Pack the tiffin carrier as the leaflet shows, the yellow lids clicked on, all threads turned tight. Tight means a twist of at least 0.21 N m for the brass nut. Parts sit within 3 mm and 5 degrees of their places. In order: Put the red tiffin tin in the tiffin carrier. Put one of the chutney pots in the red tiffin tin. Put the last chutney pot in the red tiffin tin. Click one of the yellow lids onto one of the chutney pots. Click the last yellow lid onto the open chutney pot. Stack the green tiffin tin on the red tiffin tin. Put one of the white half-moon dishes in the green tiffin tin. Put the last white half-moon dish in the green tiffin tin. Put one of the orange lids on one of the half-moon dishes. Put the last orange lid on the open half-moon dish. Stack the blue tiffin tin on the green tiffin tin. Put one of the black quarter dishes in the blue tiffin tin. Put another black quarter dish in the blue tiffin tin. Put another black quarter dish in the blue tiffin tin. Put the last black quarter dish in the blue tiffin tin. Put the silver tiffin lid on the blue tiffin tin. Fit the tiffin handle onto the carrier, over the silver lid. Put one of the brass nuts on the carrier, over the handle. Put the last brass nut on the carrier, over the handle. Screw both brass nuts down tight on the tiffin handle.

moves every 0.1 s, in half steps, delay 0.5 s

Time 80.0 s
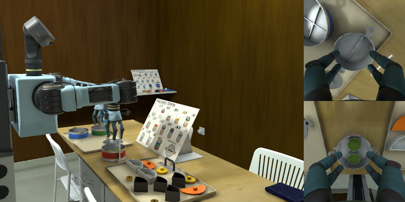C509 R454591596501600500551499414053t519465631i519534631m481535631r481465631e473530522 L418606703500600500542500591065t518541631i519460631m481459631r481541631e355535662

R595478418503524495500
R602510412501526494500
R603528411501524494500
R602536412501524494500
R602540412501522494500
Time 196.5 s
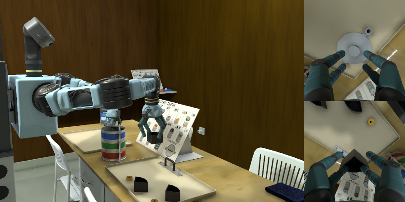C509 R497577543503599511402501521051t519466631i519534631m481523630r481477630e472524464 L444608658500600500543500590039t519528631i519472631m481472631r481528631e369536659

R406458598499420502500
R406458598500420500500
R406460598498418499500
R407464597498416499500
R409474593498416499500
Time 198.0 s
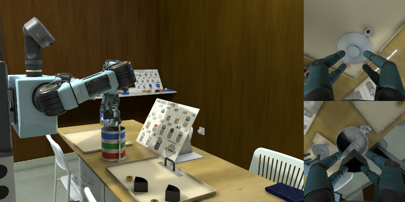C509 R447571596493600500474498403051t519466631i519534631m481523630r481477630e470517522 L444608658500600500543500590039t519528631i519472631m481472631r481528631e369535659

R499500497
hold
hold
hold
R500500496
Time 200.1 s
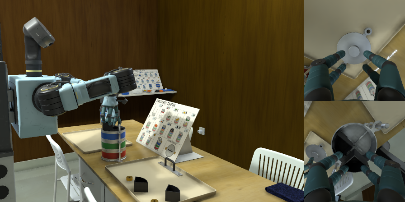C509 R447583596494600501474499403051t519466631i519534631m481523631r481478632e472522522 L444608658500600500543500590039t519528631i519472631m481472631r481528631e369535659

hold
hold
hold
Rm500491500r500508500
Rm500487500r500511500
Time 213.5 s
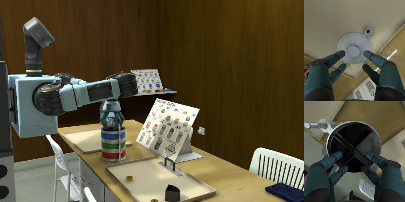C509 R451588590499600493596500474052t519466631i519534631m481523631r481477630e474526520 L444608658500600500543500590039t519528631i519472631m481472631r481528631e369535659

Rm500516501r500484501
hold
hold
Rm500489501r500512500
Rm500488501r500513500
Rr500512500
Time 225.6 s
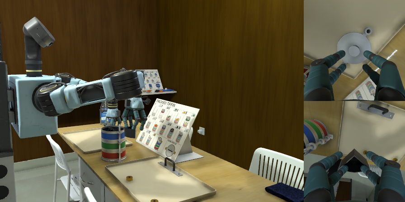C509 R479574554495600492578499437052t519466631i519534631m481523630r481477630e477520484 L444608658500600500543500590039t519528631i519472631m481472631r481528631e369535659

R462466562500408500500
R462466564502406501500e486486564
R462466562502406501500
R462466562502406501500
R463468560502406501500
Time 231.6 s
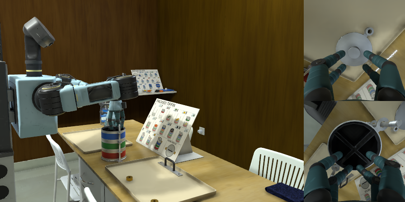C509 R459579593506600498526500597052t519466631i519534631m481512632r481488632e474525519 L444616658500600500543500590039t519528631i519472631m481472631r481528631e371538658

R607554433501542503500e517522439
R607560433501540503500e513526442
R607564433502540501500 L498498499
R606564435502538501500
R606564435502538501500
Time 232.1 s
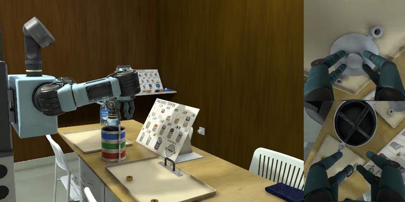C509 R476574583504600498547500588052t519466631i519534631m481512632r481488632e477524507 L444623658500600500543500590039t519528631i519472631m481472631r481528631e372542658

R607564433502538501500
R607564433502538501500
R605562434503538499500
R597562439501536498500
R574560454501528498500
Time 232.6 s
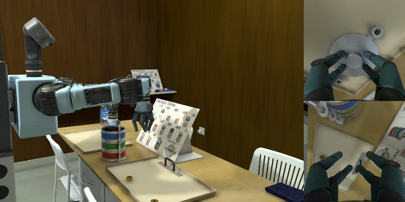C509 R497586571501600499568500573052t519466631i519534631m481512632r481488632e480530496 L444623658500600500543500590040t519528631i519472631m481472631r481528631e372542658

R548554470501518498500
R521538486
R507518495
hold
hold
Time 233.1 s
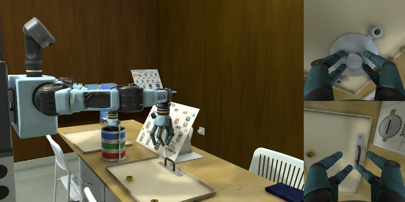C509 R520600557500600500586500551052t519466631i519534631m481512632r481488632e480537492 L444623658500600500543500590040t519528631i519472631m481472631r481528631e372542658

R498498499
hold
hold
hold
R496498500
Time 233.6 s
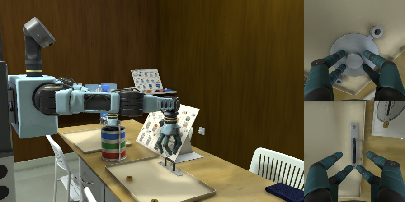C509 R523605555500600500588500548052t519466631i519534631m481512632r481488632e480539492 L444623658500600500543500590040t519528631i519472631m481472631r481528631e372542658

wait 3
R498498499 Lt500494500i500506500m500506500r500494500
Lt500497499i500504499m500503499r500497499
Lt500491498i500514497m500514497r500486497
Lt500495500i500505500m500504500r500495500
Lt500497501i500503501m500503501r500497501
Li500497501m500497501r500503501
Lt500494498i500511497m500510497r500489497
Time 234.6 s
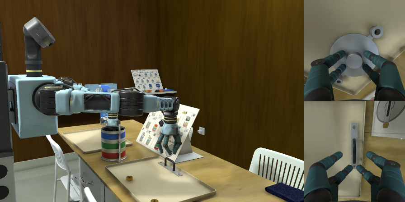C509 R523605555500600500588500548052t519466631i519534631m481512632r481488632e480539492 L444623658500600500543500590033t519524631i519475631m481475631r481525631e372542658

Lt500487495i500520492m500520492r500480492
Lt500491497i500514495m500515495r500485495
Lt500491497i500515494m500515495r500484494
Lt500489496i500518492m500518493r500481492
Lt500488495i500520491m500519492r500479491
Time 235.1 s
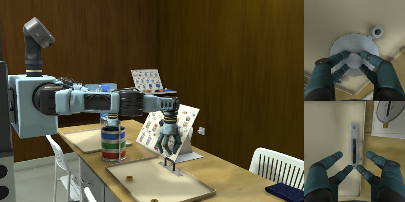C509 R523605555500600500588500548052t519466631i519534631m481512632r481488632e480539492 L444623658500600500543500590020t519518630i519482630m481482630r481518630e372542658

Lm500520491
Lt499488495i500521491r500478490
Lm500521490
Lt499487495i500522490r500477490
Lm500522490r500477489
L498488499i500523489m500523489r500476489
L498466499t499486495i500524489r500475488
L498438499m500524489
Re500504504 L499412497t499485494i500525488m500524488r500474487e491460504
L498392495t499484493i500526487m500526487r500473486
L500382491i500527486m500527486r500472485
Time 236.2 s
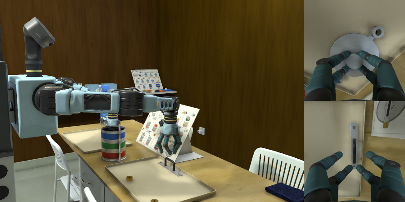C509 R523605555500600500588500548052t519466631i519534631m481512632r481488632e480539492 L444623658500600500543500590016t519516629i519484630m481484630r481517630e372542658

L499382484
L503384472
L504388455
L506392434
L509402415
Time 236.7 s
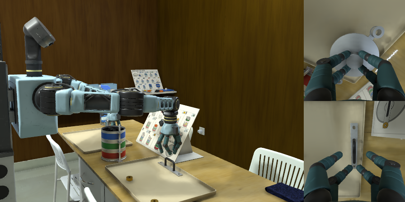C509 R523605555500600500588500548052t519466631i519534631m481512632r481488632e480539492 L444606658500600500543500590016t519516629i519484630m481484630r481517630e369534659

L512416396
L513428384499502502500e540464478
Re501494507 L514440373e547462472
L513446370
L515452367
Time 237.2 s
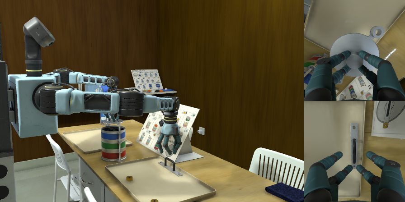C509 R523605556500600500588500548052t519466631i519534631m481512632r481488632e480539492 L445583648500600500543500590016t519516629i519484630m481484630r481517630e369526658

L515454367
L515454367
L512472372
L512502383
L508530408498502499500
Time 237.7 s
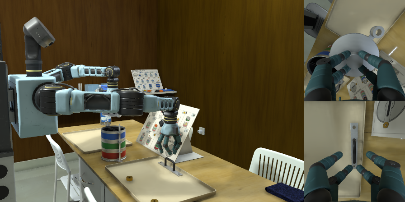C509 R523605555500600500588500548052t519466631i519534631m481512632r481488632e480538492 L448572626500600500543500590016t519516629i519484630m481484630r481517630e378519653

L504548442
L501546471
hold
L496512498
hold
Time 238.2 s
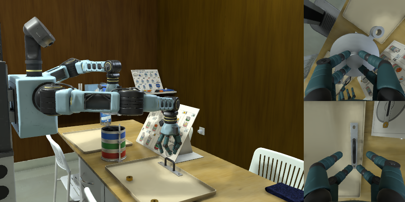C509 R523605555500600500588500548052t519466631i519534631m481512632r481488632e480538492 L452567598499600501544500590016t519516629i519484630m481484630r481516630e390515643

hold
hold
hold
hold
hold
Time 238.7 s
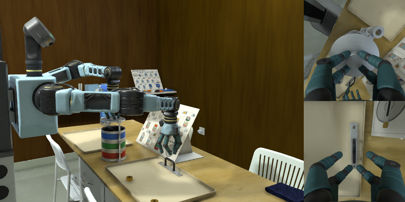C509 R523605555500600500588500548052t519466631i519534631m481512632r481488632e480538492 L452573595500600500544500590016t519516629i519484630m481484630r481516630e393517642

hold
L497498501
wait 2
L496500503t499484494i501527486m501527486r501471485
hold
L496502503499500497500
L496502503
L497504501i501527486m501527486r501471485
L497506501i501527486m501527486r501471485
L497508501i501527486m501527486r501471485
L497510501i501528486m501527486r501471485
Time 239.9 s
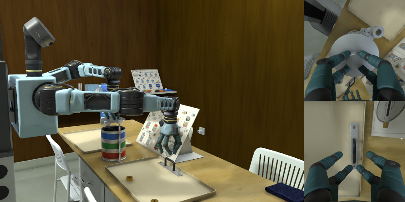C509 R523605555500600500588500548052t519466631i519534631m481512632r481488632e480538492 L452574595500600500544500590016t519516630i519484630m481484630r481516630e392517643

L497510501i501528486m501527486r501471485
L497510501i501527486m501527486r501471485
L498510499i501527486m501527486r501471485
L498510499t499485494i501527486m501527486r501472485
L498510499i501527486m501527486r501472485
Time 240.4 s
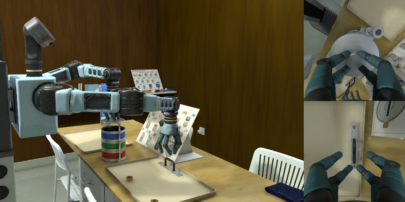C509 R523605555500600500588500548052t519466631i519534631m481512632r481488632e480538492 L452575595501600499544500590016t519516630i519484630m481484630r481516630e392518643

L497510501i501527486m501527486r501472485
L497510501i501527486m501527486r501471485
L497510501i501527485m501527485r501471484
L496510498i501527485m501527485r501471484
L496510498i501527485m501527485r501471484
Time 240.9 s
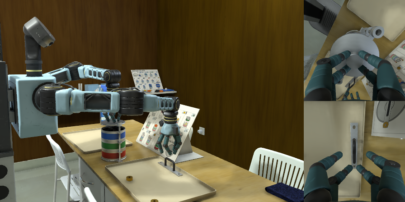C509 R523605555500600500588500548052t519466631i519534631m481512632r481488632e480538492 L452578595501600499544500590016t519516630i519484630m481484630r481516630e392519643

L496510498i501527486m501527486r501471485
L497510501i501527486m501527486r501471485
L497510501i501527486m501527486r501471485
L497510501i501527486m501527486r501471485
L497510501i502527485m502527485r501471484
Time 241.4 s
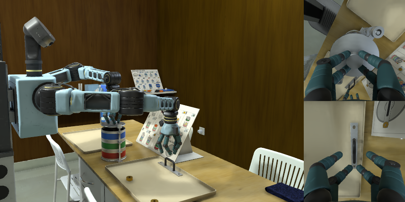C509 R523605555500600500588500548052t519466631i519534631m481512632r481488632e480538492 L452581595501600499544500590016t519516630i519484630m481484630r481516630e392520644

L497510501i502527485m502527486r502471484
L498510499i502527485m502527486r502471484
L498510499i502527485m502527486r502471484
L498508499i502527485m502527486r502471484
Li502527485m502527486r502471484
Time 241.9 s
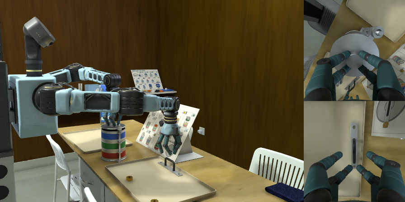C509 R523605555500600500588500548052t519466631i519534631m481512632r481488632e480538492 L452583595501600499544500590016t519516630i519484630m481484630r481516630e393521644

Li502527485m502527486r502471484
Li502527486m502527486r502471485
Li502527485m502527486r502471484
Li502527485m502527486r502471484
Rt500506500i500494500m500509499r500491499 Lt499488496i501521490m501521490r501477489
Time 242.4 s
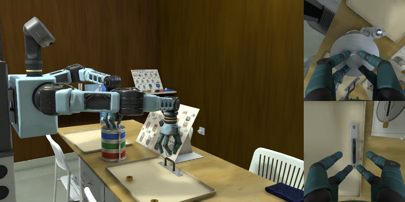C509 R523605555500600500588500548052t519466631i519534631m481512632r481488632e480538492 L452585595501600499544500590015t519516630i519484630m481484630r481516630e393522644

Rt500512500i500488500 Lt500496498i501508497m501507497r501492497
Rt500509500i500491500m500507499 Lt500501500i500499500m500499500r500501500
Rt500502499i500494499m500495498r500504498 Lt500503500i500497500m500497500r500503500
Rt500503500i500495500m500501500r500498500 Lt500505500i500496500m500496500r500504500
Rt500507498i500490497m500493497r500507497 Lt499510501i500490501m500490501r500509501
Rt500514496i500481494m500485494r500515494 Lt499510501i500489501m500489501r500510501
Rt500501500i500500501m500504501r500496501 Lt499506501i500492501m500493501r500507501
Ri500506502 Li500494500r500503500
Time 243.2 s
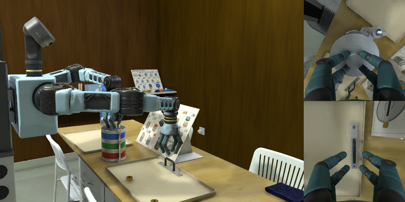C509 R523605555500600500588500548033t519476631i519525631m481519631r481481631e480538492 L452585595501600499544500590020t519518630i519482630m481482630r481519630e393522644

Li500496500
L497498501t500501500i500498500
R497502501 L496480503i500501500
R497504501 L492460507i500502500
R497506501 L480438526500496500500t500499500e471470513
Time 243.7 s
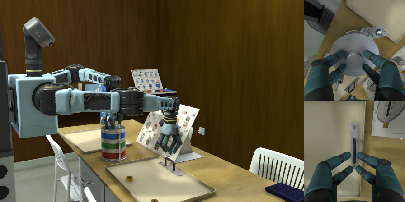C509 R523605555500600500588500548019t519481630i519517630m481516630r481484630e480538492 L452585595501600499544500590040t518528631i519472631m481472631r481528631e393522644

R498506499 L465428547500492500500
R496506498 L449438575500488500500
R496510500 L437456594499484502500
R495522502 L428476607499482502500
R496534503 L426486613501480503500
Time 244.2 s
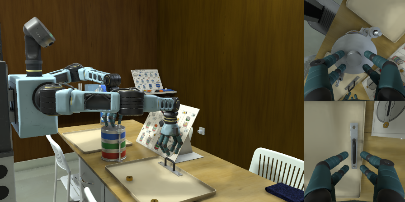C509 R523606555500600500588500548026t519479631i519521631m481521631r481479631e480539492 L451578598501600500543500590041t518529631i519471631m481472631r481528631e391520645

R496542503 L426490613502480501500
R496544500 L426492613502482501500
R496530500 L424492612501482503500
R496516498 L424492612501482503500
R498504499 L424492612501480503500e405518511
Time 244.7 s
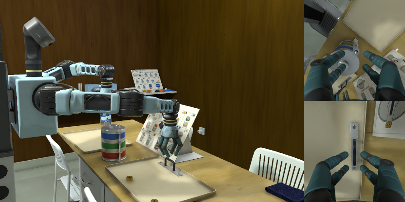C509 R522610556500600500588500548026t519479631i519521631m481521631r481479631e480541493 L440571615501600499534501594040t518528631i519471631m481472631r481528631e373518655

L426492613502480501500
L428492609502480501500
L431496602502482501500
L446510581501486503500
L464522554
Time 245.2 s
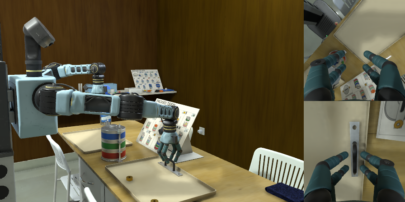C509 R522616556500600500588500548026t519479631i519521631m481521631r481479631e480543494 L423569641501600499520501598040t518528631i519471631m481472631r481528631e351523660

L480522526
L491514509504498502500
hold
L498500499
hold
